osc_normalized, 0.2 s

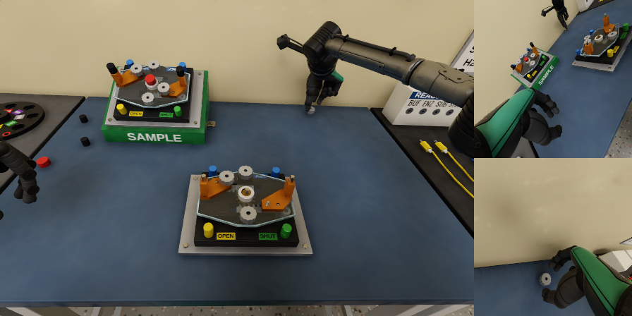R 704 -422 37, 1 -2 -100, 57 -82 2, 42, tips 15 18 124, 24 75 125, 6 75 125, -10 40 66, -21 39 59. L 428 205 109, 0 0 -100, -77 64 0, 21, tips 15 -28 125, 24 -65 126, 6 -64 126, -10 -40 66, -22 -39 60. Base. Head -16 32. Camera 176 -24 379, 69 -23 -69, -26 -96 6

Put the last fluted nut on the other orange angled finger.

[-0.002, 0.000, -0.009, 0.000, 0.000, 0.000, 0.14, 0.000, 0.000, 0.000, 0.000, 0.000, 0.000, 0.000, 0.000, 0.000, 0.000, 0.000, 0.000, 0.000, 0.000, 0.000, 0.000, 0.000, 0.000, 0.000, 0.000, 0.000, 0.55, 0.000, 0.000, 0.000, 0.000, 0.000, 0.000, 0.000, 0.000, 0.000, 0.000, 0.000, 0.000, 0.000, 0.000, 0.000, 0.000, 0.000, 0.000, 0.000, 0.000]
